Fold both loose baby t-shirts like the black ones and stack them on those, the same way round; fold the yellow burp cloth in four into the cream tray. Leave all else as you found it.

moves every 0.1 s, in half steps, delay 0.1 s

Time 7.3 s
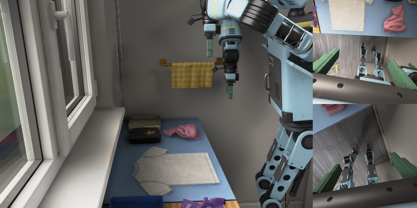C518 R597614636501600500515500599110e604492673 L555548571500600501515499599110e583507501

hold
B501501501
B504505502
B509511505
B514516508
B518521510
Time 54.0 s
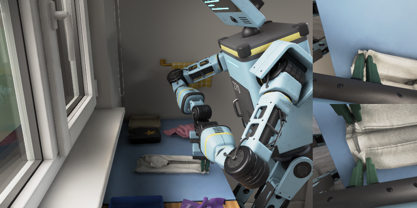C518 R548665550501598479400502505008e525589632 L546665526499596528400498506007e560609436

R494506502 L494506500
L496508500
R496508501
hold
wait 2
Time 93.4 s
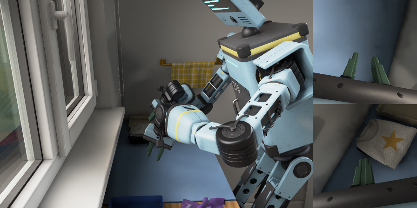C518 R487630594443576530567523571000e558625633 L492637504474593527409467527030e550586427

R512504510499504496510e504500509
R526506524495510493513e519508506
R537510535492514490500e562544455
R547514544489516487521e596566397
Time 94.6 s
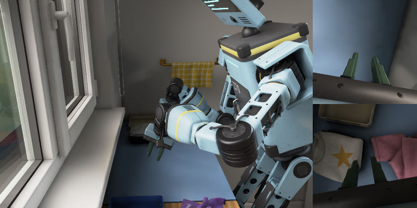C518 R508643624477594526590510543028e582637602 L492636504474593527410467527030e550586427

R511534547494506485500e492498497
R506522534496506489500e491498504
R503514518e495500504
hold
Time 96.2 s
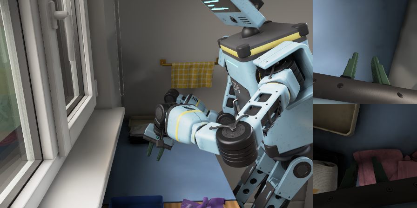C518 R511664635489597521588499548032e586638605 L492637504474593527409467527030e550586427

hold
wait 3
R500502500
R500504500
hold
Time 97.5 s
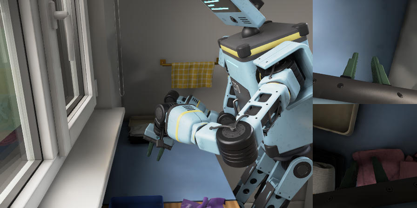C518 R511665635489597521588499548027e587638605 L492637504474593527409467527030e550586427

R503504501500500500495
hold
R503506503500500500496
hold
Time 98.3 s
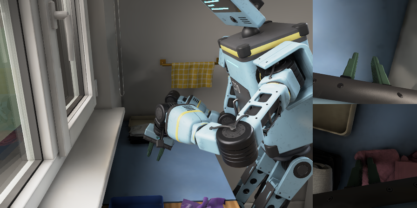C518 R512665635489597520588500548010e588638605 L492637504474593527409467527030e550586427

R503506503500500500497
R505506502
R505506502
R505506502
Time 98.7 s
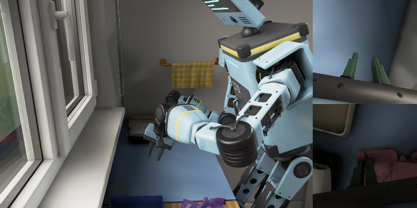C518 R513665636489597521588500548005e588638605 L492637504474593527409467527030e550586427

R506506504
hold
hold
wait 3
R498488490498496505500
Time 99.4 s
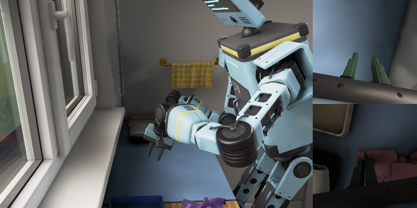C518 R513665636489597520588500548005e589639605 L492637504474593527409467527030e550586427

R495472481495492510500
R492452469492486518495
R488440457490482523500
R487440454490480523500
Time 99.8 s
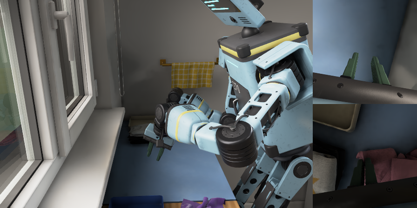C518 R512657631477596515583511555003e591639602 L492637504474593527409467527030e550586427

R489446455491478521500
R489454455493474515500
R489458455495468510500
R489462455497466508500
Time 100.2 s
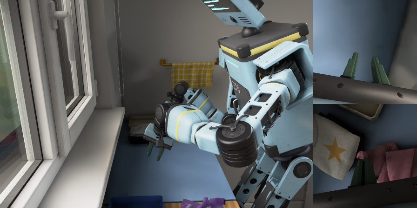C518 R509645620462593503569526568003e590638601 L492637504474593527409467527030e550586427

R489466455497468508500
R489470453495468508500
R489470453495468510500
R490470457497468510500
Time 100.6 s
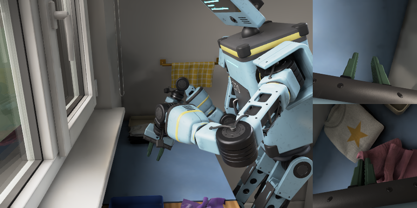C518 R507638610457590490548532582003e588638601 L492637504474593527409467527030e550586427

R492470456497466508500
R492468456497466508500
R491466459497468510500
R491466459498468511500e477498517
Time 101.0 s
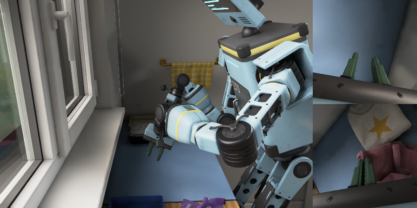C518 R505631600455587478524536590003e583637602 L492637504474593527409467527030e550586427

R491464459497470514500e480498525
R491462460497470514500e479496529
R491460460498470516500e477494536
R491462460498470516500e476494539
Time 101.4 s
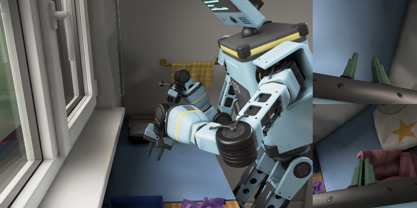C518 R503623591453582466499538592003e578637609 L492636504474593527409467527030e550586427

R491462460498470516500e472492539
R491460460498470516500e470490539
R491460460498470516500e468486540
R490458461496470517500e466484539
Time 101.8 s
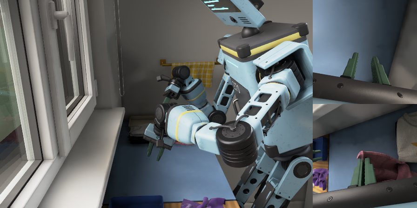C518 R501614582453575454473537589003e571634618 L492637504474593527409467527030e550586427

R490458463498470516500e463480538
R494458466498470516500e461478538
R494454468498470516500e459474537
R492454469498470516500e458472535
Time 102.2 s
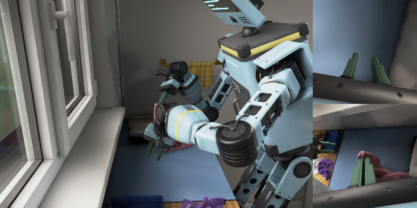C518 R500605574456569442449534579003e562629626 L492637504474593527409467527030e550586427

R491452471498470516500e458468535
R494454474496470519500e462466536
R495450476497472520500e465468532
R495448476498476522500e468472517
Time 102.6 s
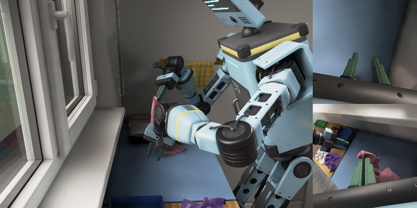C518 R498594568462562432429527565003e553622633 L492637504474593527409467527030e550586427

R495446476497478525500
R493446477497478525500
R494444479497478525500
R495442481497476525500
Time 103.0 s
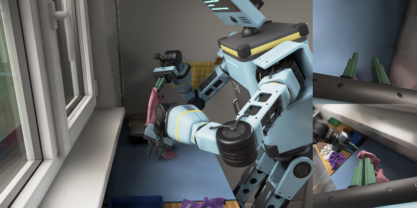C518 R497582563463554424415514551003e546617633 L492637504474593527409467527030e550586427

R495440481497476525500
R495438482497478525500
R495438482497478525500e468474484
R496436484497478527500e468470482
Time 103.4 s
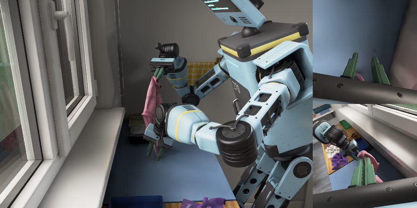C518 R496569559468546417406498535003e539610631 L492637504474593527409467527030e550586427

R496434484497478527500e466466485
R497432486497478525500e465464488
R498434488496478523500
R498446490497482520500
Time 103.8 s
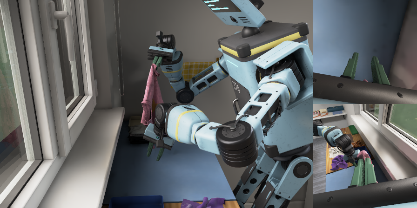C518 R495554556475538411404480519003e531602628 L492637504474593527409467527030e550586427

R498462494498488516500
R499482498498494507500
R500494500
hold
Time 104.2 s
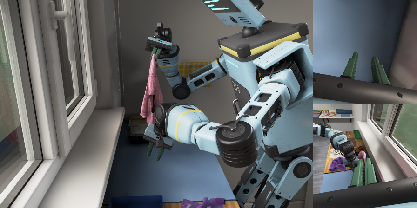C518 R495547555478535409405471512003e529599627 L492637504474593527409467527030e550586427

hold
hold
hold
hold
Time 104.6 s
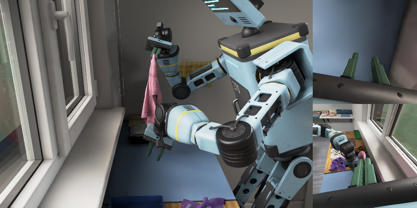C518 R495547555478535409405471512003e529599627 L492637504474593527409467527030e550586427

hold
hold
hold
hold
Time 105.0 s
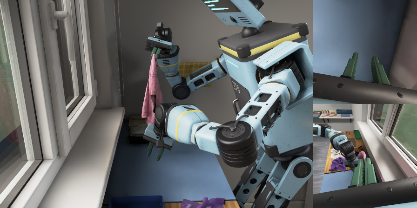C518 R495547555478535409405471512003e529599627 L492637504474593527409467527030e550586427

hold
hold
hold
hold
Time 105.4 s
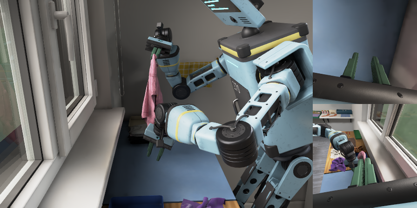C518 R495547555478535409405471512003e529599627 L492637504474593527409467527030e550586427

hold
hold
hold
L503498501506500498500
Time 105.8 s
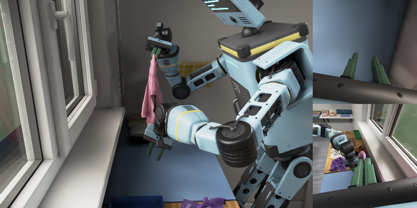C518 R495547555478535409405471512003e529599627 L492637504474593527409467527030e550586427

L506498504513500495504
L508496505521500492500
L511494506526498490500
L513494506530498489500
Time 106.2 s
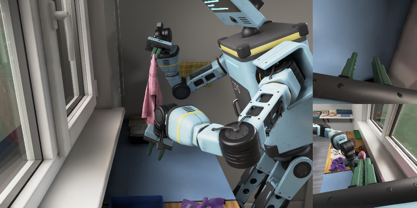C518 R495547555478535409405471512003e529599627 L494636505478590537408468523034e554587424

L511494506530498489504
L511494506530498489500
L511494506530500489500
L511494506529498491500
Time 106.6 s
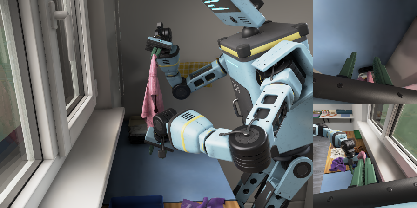C518 R495547555478535409405471512003e529599627 L496634507484581557405472514038e559588421

L511494506529498491505
L513492506530498489500
L513494506530498489500
L511494506530498489500
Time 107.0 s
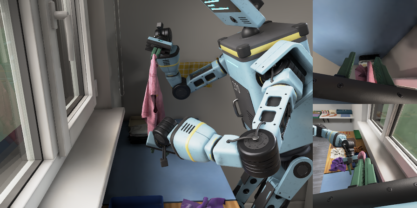C518 R495547555478535409405471512003e529599627 L499633508489567573403477507043e564591419

L511494506528500489504
L511494506528500489500
L511494506530498489500
L511494506531498490500
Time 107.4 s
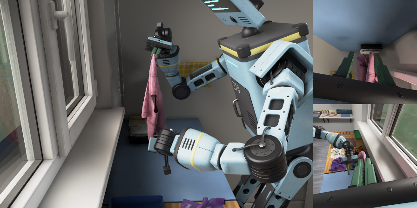C518 R495547555478535409405471512003e529599627 L501632509493550586401484501047e569596419

L511494506529498491503
L508494505522498491500
L506496504517498494500
hold
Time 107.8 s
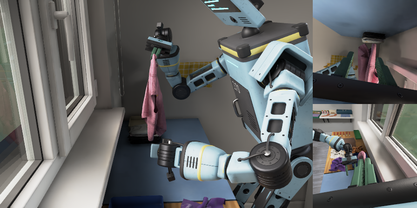C518 R495547555478535409405471512003e529599627 L503630511494533594401490497050e572600421

hold
hold
hold
L501484502506502498500
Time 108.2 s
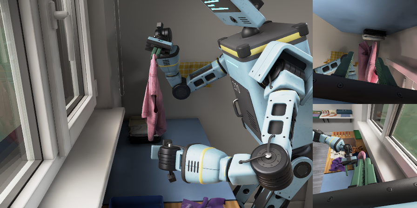C518 R495547555478535409405471512003e529599627 L504630511494531595400491497050e572601421

L501462502514502497500
L501440502522502496500e501498497
L501426502528502494500e502500499
L499418503531502492500e503504501
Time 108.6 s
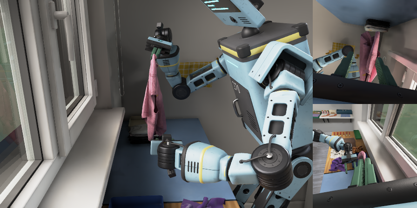C518 R495547555478535409405471512003e529599627 L504618511496516599400495497050e573601421

L500420504531502492500
L500436504526500494500
L501454504518500495500
L501476502
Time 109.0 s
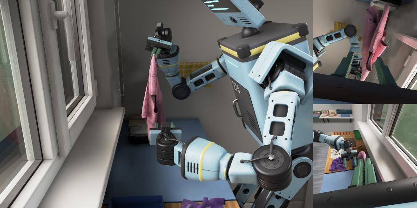C518 R495547555478535409405471512003e529599627 L504604512497498600400500497050e573602421

L500492500
hold
hold
L494514507
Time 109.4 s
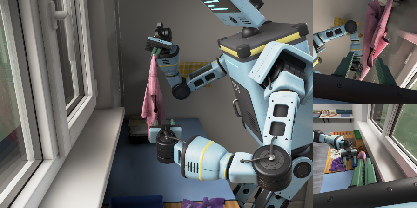C518 R495547555478535409405471512003e529599627 L504603512497497600400500497050e573602421

L489530515500500500503
L481548522498500501500
L476560528496500500503
L473564532496500500500
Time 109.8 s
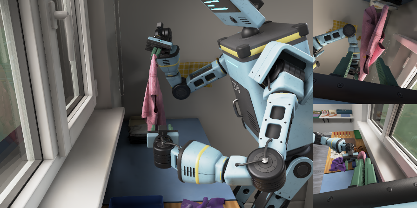C518 R495547555478535409405471512003e529599627 L500613517497498600400500497053e569607427

L473564532494500500500
L475564531
L475562529496500500503
L480552525
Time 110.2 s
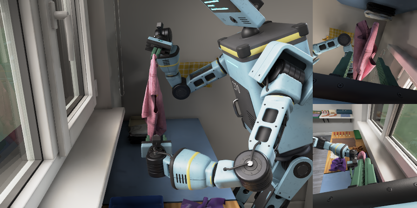C518 R495547555478535409405471512003e529599627 L494627523498501600400500498056e564613437

L485536516496498501500
L493520509
hold
hold
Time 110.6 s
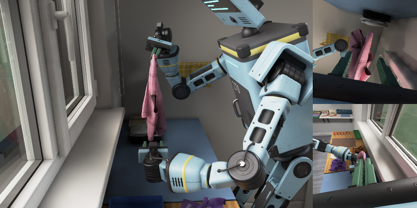C518 R495547555478535409405471512003e529599627 L492632526497503600400499497056e562614440

hold
hold
L495506510
L493512526497500499496
L490520542
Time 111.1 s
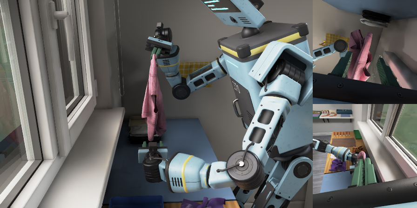C518 R495547554478535409405471512003e529599627 L491633528497504600400500497052e561615442

L490522553497500499500
L492520559496500500500
L493514560496500500500e476500533
L497510561
